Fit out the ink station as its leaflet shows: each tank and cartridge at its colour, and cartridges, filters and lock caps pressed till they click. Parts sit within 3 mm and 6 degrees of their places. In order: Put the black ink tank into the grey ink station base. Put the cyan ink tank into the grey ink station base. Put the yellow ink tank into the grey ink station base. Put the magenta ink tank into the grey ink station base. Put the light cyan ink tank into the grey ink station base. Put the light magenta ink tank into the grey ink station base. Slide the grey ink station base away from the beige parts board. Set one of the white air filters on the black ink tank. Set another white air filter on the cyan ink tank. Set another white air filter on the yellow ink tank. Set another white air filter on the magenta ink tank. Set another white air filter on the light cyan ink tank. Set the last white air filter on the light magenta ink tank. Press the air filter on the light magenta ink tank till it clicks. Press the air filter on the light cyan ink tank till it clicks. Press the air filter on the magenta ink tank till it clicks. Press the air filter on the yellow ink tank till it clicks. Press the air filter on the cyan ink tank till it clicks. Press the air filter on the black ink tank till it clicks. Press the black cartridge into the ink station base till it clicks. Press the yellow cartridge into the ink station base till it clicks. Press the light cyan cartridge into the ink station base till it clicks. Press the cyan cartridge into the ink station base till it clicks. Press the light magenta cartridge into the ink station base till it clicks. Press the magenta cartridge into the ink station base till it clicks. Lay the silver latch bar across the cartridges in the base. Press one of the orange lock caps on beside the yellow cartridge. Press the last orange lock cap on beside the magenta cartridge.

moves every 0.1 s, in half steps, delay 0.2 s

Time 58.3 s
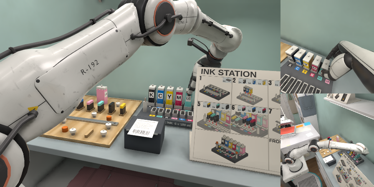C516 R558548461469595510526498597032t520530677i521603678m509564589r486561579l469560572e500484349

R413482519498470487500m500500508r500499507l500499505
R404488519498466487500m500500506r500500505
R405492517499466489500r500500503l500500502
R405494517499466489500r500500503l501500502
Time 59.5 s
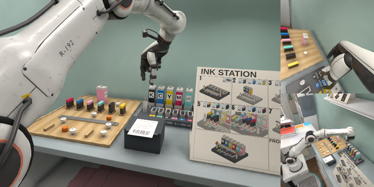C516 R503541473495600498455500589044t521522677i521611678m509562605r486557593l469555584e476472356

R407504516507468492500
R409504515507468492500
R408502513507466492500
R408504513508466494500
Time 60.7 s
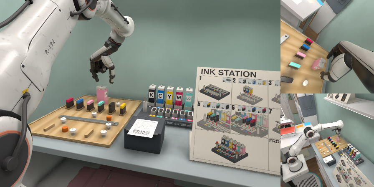C516 R449545484509598518408501540044t521522677i521611678m509562605r486557593l470555584e457472363

hold
hold
hold
hold
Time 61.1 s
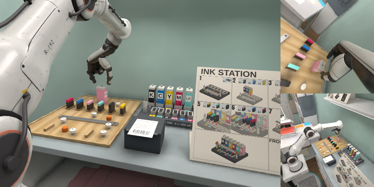C516 R447547485508598519408501538044t521522677i521611678m509562605r486557593l470555584e457472363

hold
R501498497500498500500
R503498496
hold
R503498496
hold
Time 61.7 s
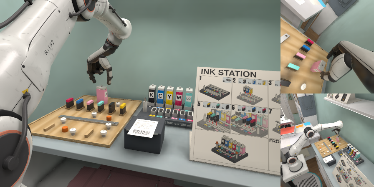C516 R448547484508598519407500538044t521522677i521611678m509562605r486557593l470555584e457473363

hold
R501510502t500503500i500496500
R502526504503502501500t500506500i500494500
R501538502i500494500
R502538499t500505500i500493500
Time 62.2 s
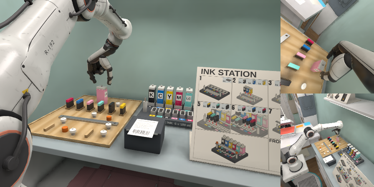C516 R448549485508598519407500538041t521523677i521610678m509562605r486557593l470555584e457473364

R502532499t500504500i500493500
R501528497t500504500i500493500
R501516497t500504500i500493500
R501508497t500504500i500499499
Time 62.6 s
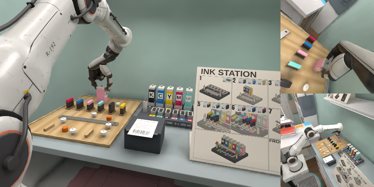C516 R448556485508598519408500538032t521529677i521602678m509562605r486557593l470555584e457474365

R501504497t500501500i500496499
R503500496t501504499i501493498m500500499r500500499l500500499
R507480496t501508498i501489498m500499495r500500496l501500496
R517462494500504500500t501510498i501489498
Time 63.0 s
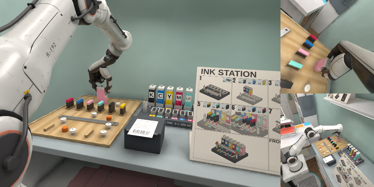C516 R448559485508598520408500538028t521531677i521600678m509562605r486557593l470555584e457475365

R541450488500514500500m500500495r500500496l501501496
R565452483500524500500m500500495r500500496l501501496
R584450480500528500500r500500496
R592448478500530500500m500500496r500501496l500501497
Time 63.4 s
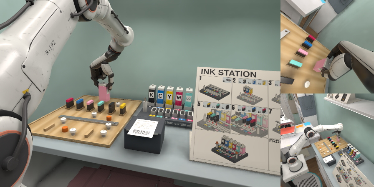C516 R454552484509598519411500545027t522531676i521597678m509561599r486557589l470556580e459470361

R594446477500532500500m500500496r500501496l500501497
R594448477500532500500
R592446478499532498500m500501496r499501496l500501497
R592446478499532498500
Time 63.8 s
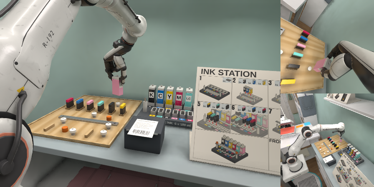C516 R474541479513598517423499564027t522531676i521597678m509561594r486557584l470558575e464464353

R589446477499530498500
R592448478499530498500m500502498r500502499l500501499
R595454479499532498500
R598458477499534498500
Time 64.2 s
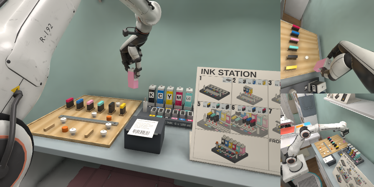C516 R494530474516598513441499581028t522531676i521597678m509562591r486558581l469558573e468461347

R598470477499534498500r499502499
R601482478501536497500
R606494475501536497500
R604496476501536497500
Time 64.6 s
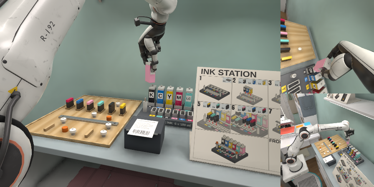C516 R516523469518598507463500593029t522531676i521597678m509564589r486560580l469559572e472460345

R603496477501536497500
R603498477501536497500
R603498477499534498500
R604502479498534496500
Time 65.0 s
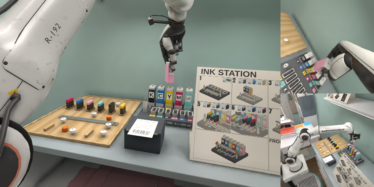C516 R539522464519598502491500600029t522531676i521597678m509564589r485561580l469559572e478463345

R597516480500534496500
R583532482501530497500
R556556487501520497500
R536576491500512496500
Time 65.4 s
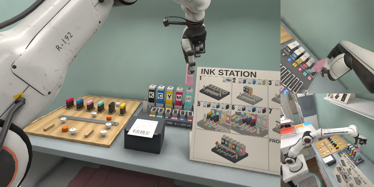C516 R561525459519598497516500599029t522531676i521597678m509564589r485561580l469559572e485469347

R515578495
R505566497501502497500
R500550500
R497534499
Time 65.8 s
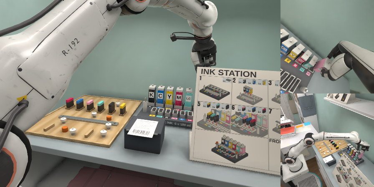C516 R569540457520598495524500597029t522531676i521597678m509564589r485561580l469559572e487471348

R497516499
hold
Rt499510498
hold
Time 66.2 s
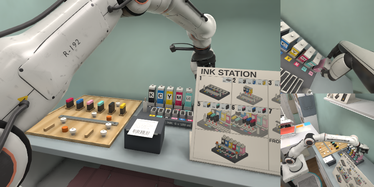C516 R569547457520598495525500597029t522531676i521597678m509564589r485561580l469559572e488471348

hold
hold
hold
R495496498
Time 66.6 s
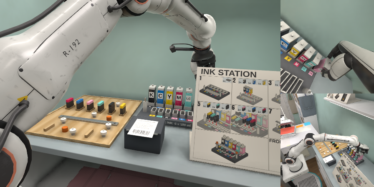C516 R569547457520598495525500597028t520531676i521598678m509564589r485561580l469559572e488471348

hold
hold
hold
R501502502502502504500
R505506504504502507500
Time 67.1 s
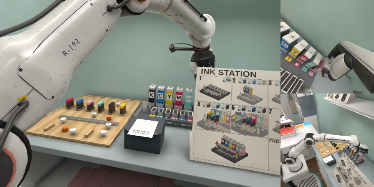C516 R569547457520598495525500597028t520531676i521598678m509564589r485561580l469559572e487471348

R504506503
hold
R496498497
R498502496
